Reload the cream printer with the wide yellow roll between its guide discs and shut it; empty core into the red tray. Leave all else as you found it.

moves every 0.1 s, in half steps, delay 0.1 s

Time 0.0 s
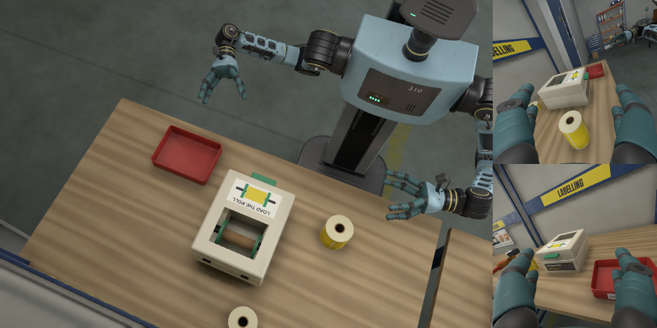C565 R487776438495506400405531507112t519434631i519566631m481566631r481434631e561798489 L603768353402511515518536592112t519566631i519434631m481434631r481566631e701799396

hold
B500497500
B502488499
B504476498
B505464496
R490506503 B506454496
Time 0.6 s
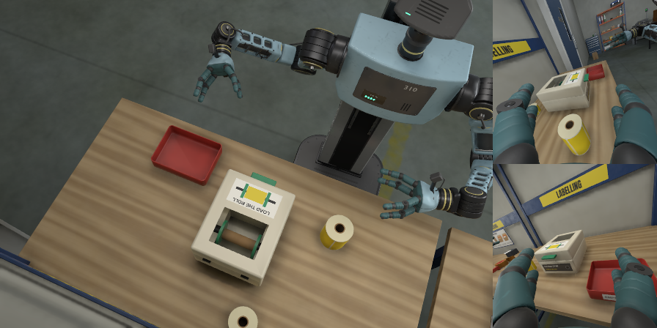C565 R481776439494506400405530507112t519434631i519566631m481566631r481434631e557798490 L597768354402510515518536592112t519566631i519434631m481434631r481566631e696799396

B508446495
B509441495
L500500500 B509439494
B509439494
B508441494
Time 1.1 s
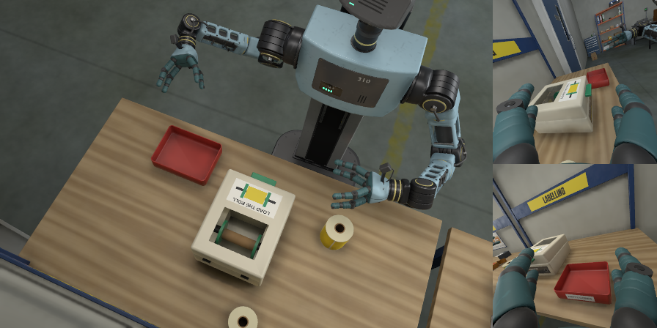C565 R450776449493506400405531509112t519434631i519566631m481566631r481434631e529798497 L564768361402511517520536591112t519566631i519434631m481434631r481566631e667799401

B507445495
B507452496
B506461497
B504472497
B502484498
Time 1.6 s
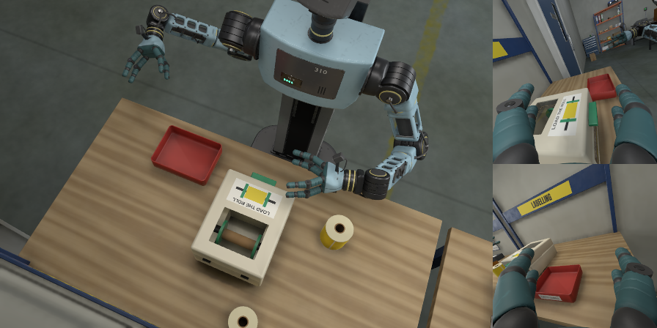C565 R423777458491506401406531511112t519434631i519566631m481566631r481434631e500798506 L535768369402511519522536591112t519566631i519434631m481434631r481566631e636799407

hold
hold
hold
hold
hold
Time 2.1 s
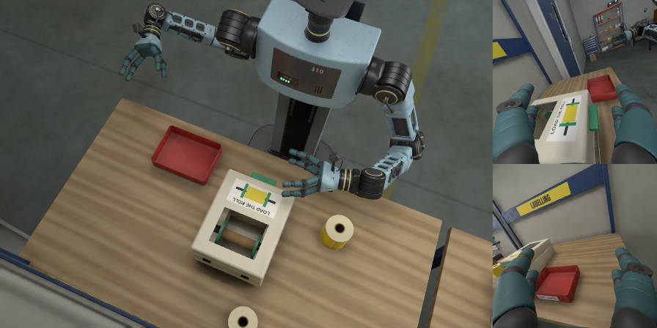C565 R423776458491506401405531511112t519434631i519566631m481566631r481434631e499798506 L536768369402511519522536591112t519566631i519434631m481434631r481566631e635799407

hold
hold
hold
R498480447500502498500t500503500i500497500m500497500r500503500 L500508448478476495500t500497500i500504500m500504500r500496500
R493462392502502496500t500512500i500488500m500488500r500512500 L498514397457452491500t500488500i500512500m500512500r500488500
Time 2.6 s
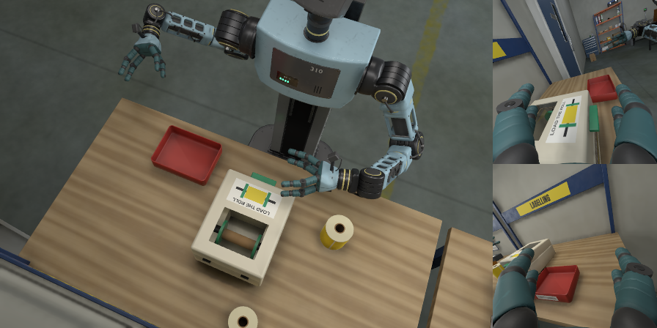C565 R422776458491506401405531511112t519434631i519566631m481566631r481434631e499798506 L535768369402511518521536591112t519566631i519434631m481434631r481566631e634799407

R488448349503504494500t500512500 L505510358439434489500t500488500i500512500m500512500r500488500
R486446335503504494500t500511500i500489500m500489500r500511500 L517498345429428487500t500489500i500511500m500511500r500489500
R484446331501504494500t500510499i500490499m500490499r500510499 L530478351423430489500t500489500i500511500m500511500r500489500
R484446331501506494500t500503501i500495501m500495501r500505501 L539460362419434488500t500489500i500511500m500511500r500489500
R490442334501506492500t500513500i500479500m500479500r500521500 L547442379415438490500t500489500i500511500m500511500r500489500
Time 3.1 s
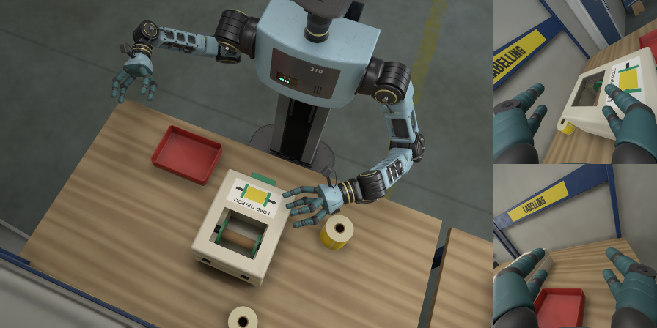C565 R419767428489509401407535513083t519451631i519550631m481550631r481450631e490800502 L537769339406516469490572568082t519548631i519450631m481450631r481550631e634798405

R498436335501506492500t500504500i500495500m500495500r500505500 L551428393413442489500t500489500i500511500m500511500r500489500e474512501
R513426340501508490500t500514499i500480499m500480499r500520499 L553416414409446489500t500489500i500511500m500511500r500489500e473514503
R531418347503510488500t500496499i500506499m500506499r500494499e378470443 L552406434407452487500t500489500i500511500m500511500r500489500e476510499
R550416353504512484500e380462429 L548400455405456485500t500495500i500505500m500505500r500495500
R563420359504514480500t500493500e386456412 L543396475403462482500t500496500i500505500m500505500r500495500
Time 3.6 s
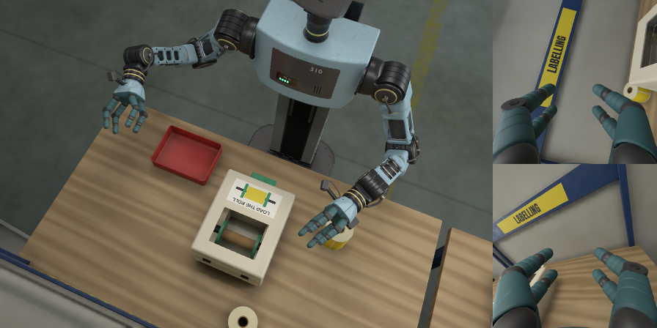C565 R420754394486513402411541518063t519459631i519538632m481538632r481462632e467796495 L547753319425491434482598507049t519531631i519466632m481466632r481534632e631799404

R576434368507516475500e400454397 L533396496402466480500t500497499i500504499m500504499r500496499
R587448378508518471500e417454383 L522400515400470476500t500490498i500514497m500514497r500486497
R597466393510520465500e441460372 L510408533400474474500t500496499i500505499m500505499r500495499
R604480406511522461500e466468361 L500418548401480470500t500502500i500499500m500499500r500501500
R612492423513524457500e492474352 L487432559403484466500t500505501
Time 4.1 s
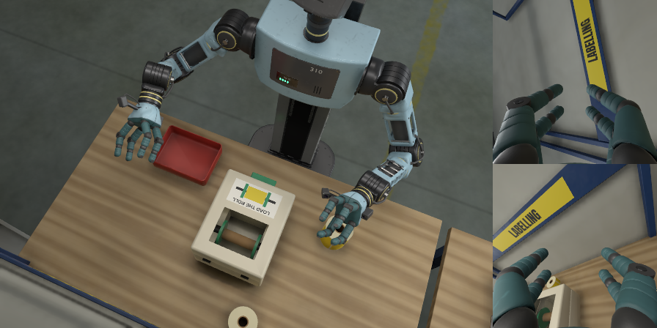C565 R438743366478524406426558533075t519455631i519545631m481545631r481455631e446787468 L552730320435453440505576435035t519525630i519474630m481474630r481526630e634796399

R623500436516526454500e510476350 L478448568404486462500
R634510454516528450500e510462364 L467468573407488457500
R643524467519530446500e506446382 L461486574407492453500
R647544483519530444500e504442402 L455508571410494447500
R648566496519530444500e510446417 L450526566412494443500
